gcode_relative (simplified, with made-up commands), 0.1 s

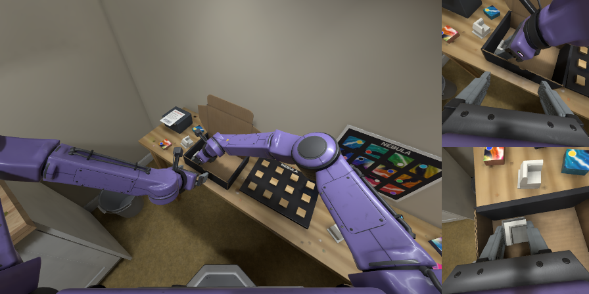R 610 105 27, 33 47 -82, 82 -57 0, 43. L 472 106 116, 64 -22 -73, -33 -94 0, 94. Base. Head 0 50. Camera 127 0 680, 64 0 -77, 0 -100 0

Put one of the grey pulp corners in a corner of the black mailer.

T1 G91 G1 X0.0 Y0.0 Z0.0 A0.0 B0.0 C0.0 S57.9
